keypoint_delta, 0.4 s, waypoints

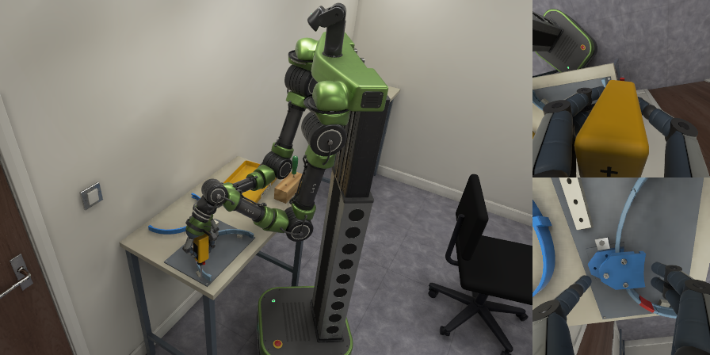R -215 1200 1317, 0 100 -1, 80 0 -60, 83, tips 0 -51 146, 12 49 147, -12 49 147. L -189 1040 1050, 0 100 0, -74 0 -67, 35, tips 0 24 143, 12 -28 146, -12 -28 147. Base. Camera 2132, 2 57 82, 100 -4 0

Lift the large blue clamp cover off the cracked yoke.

R500521500497500503504500498t500500500i500500500m500500500 L500499500511500510489500490t500463480i500534486m500535486 B500500500
